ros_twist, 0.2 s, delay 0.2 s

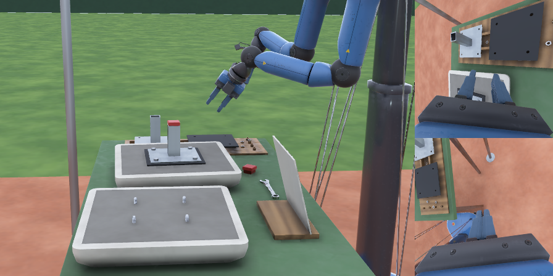R 302 -570 206, 37 22 -90, 8 -98 -21, 3. L 509 -39 202, 51 -32 -79, -81 13 -58, 37. Base. Camera 765 1940 587, -11 -96 -25, -99 11 1

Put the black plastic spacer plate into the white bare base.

right_twist: {linear: {x: 0.169, y: 0.149, z: -0.043}, angular: {x: -0.16, y: -0.53, z: 0.94}}
right_gripper: {position: 0.000}
left_twist: {linear: {x: -0.010, y: -0.019, z: -0.060}, angular: {x: 1.17, y: -0.73, z: -1.28}}
left_gripper: {position: 0.002}
cmd_vel: {linear: {x: 0.000, y: 0.000}, angular: {z: 0.00}}
